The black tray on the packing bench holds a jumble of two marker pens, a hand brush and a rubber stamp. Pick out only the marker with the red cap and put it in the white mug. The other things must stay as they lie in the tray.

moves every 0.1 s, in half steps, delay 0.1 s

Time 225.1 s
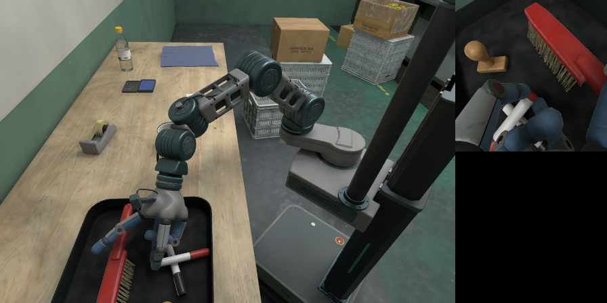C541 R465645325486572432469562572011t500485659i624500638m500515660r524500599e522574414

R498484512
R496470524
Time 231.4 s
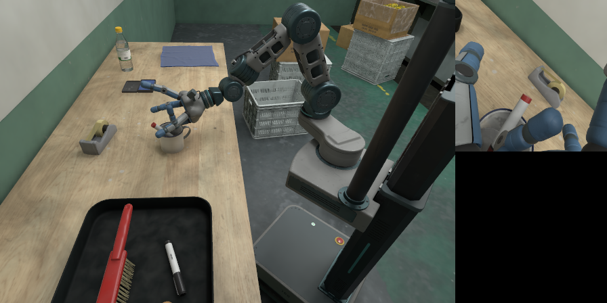C541 R448625433409529469472512595160t500407657i624500638m500589660r524500599e557557464

R538440513m500503498
R550426517
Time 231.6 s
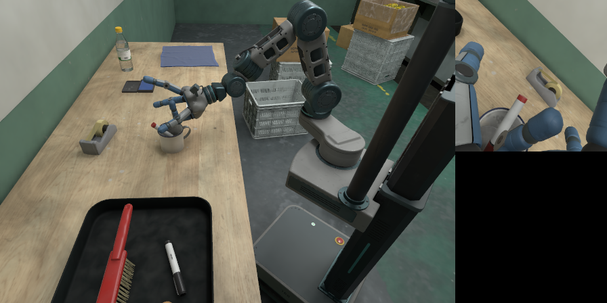C541 R451620434409529469472512595160t500407657i624500638m500592658r524500599e561555465

R555420520
R556422518500500500500
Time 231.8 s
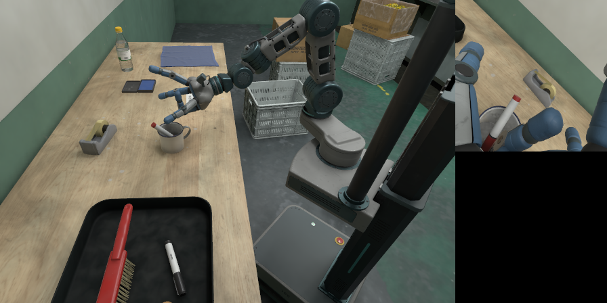C541 R456612436409529470472512595160t500407657i624500638m500593658r524500599e570552466

R552430515
R540446513
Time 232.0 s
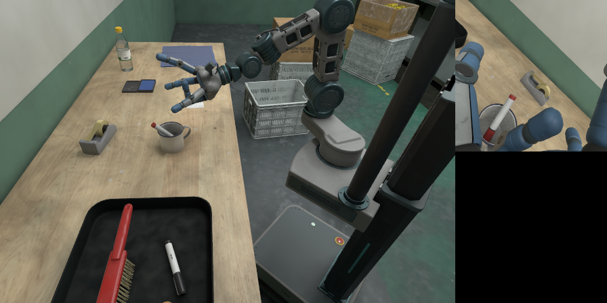C541 R462604438409529470472512595160t500407657i624500638m500593657r524500599e580550468

R529462511
R517478505
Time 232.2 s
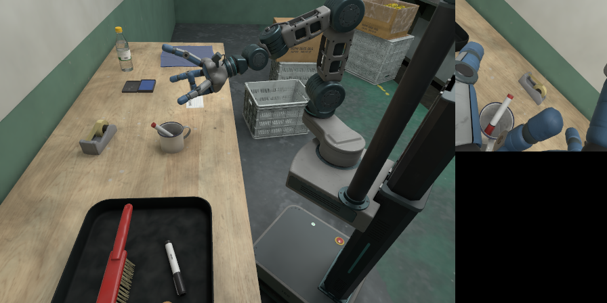C541 R466599439409529470472512595160t500407657i624500638m500593657r524500599e588549469

hold
hold
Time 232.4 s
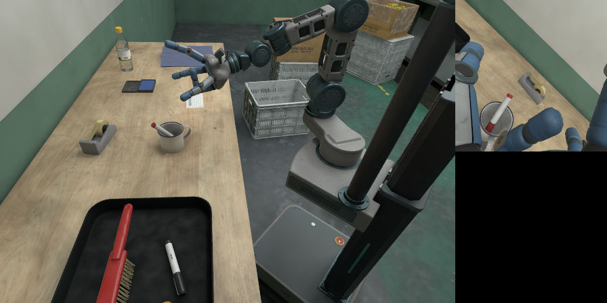C541 R468597440409529469472512595160t500407657i624500638m500593657r524500599e591549470

hold
hold
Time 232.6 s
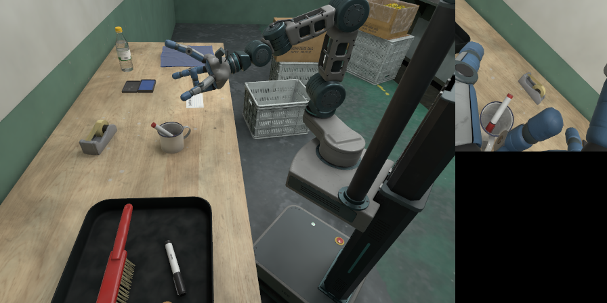C541 R468597440409529469472512595160t500407657i624500638m500593657r524500599e592549470

hold
hold
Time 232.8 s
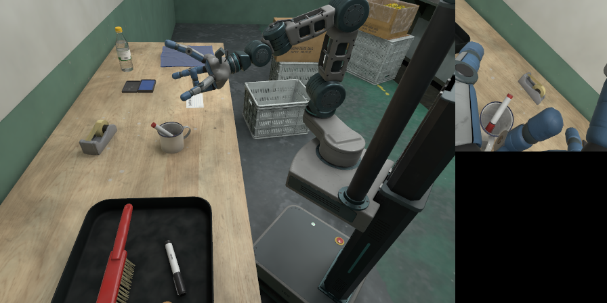C541 R468597440409529469472512595160t500407657i624500638m500593657r524500599e591549470

hold
hold
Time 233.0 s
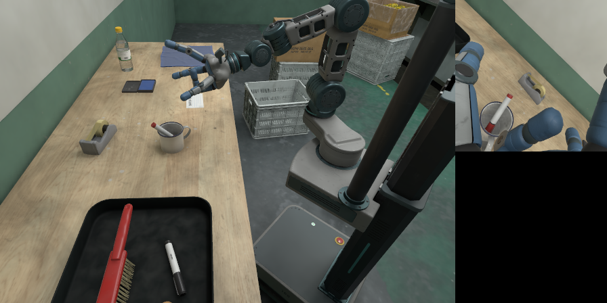C541 R468597440409529469472512595160t500407657i624500638m500593657r524500599e591549470

hold
hold
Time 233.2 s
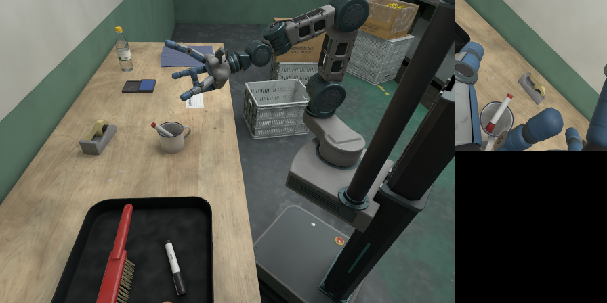C541 R468597440409529469472512595160t500407657i624500638m500593657r524500599e591549470

hold
hold
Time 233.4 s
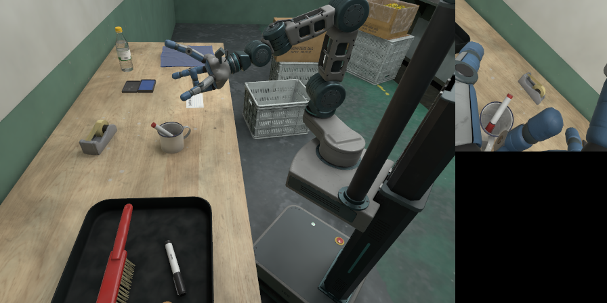C541 R468597440409529469472512595160t500407657i624500638m500593657r524500599e591549470

done
